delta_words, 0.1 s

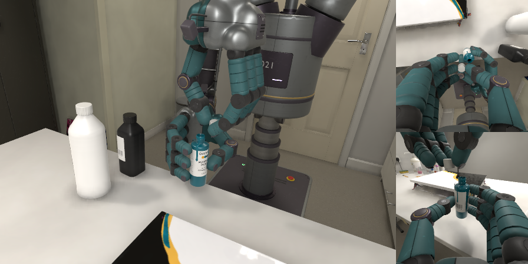R 20 329 549, -4 8 -100, -100 -1 4, 31, tips 0 -31 231, 37 28 234, 0 28 234, -37 29 234. L 47 211 534, -1 100 -1, -84 0 55, 19, tips 0 24 232, 37 -21 234, 0 -24 235, -37 -20 233. Camera 1199, 2 42 91, 100 -6 0

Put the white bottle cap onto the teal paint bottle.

R right 0 close 15t500524490i500488496m500487495r500487495 L left 11 down 2 away 3 tipright 1 close 15t500497498i500499500m500505498r500500500
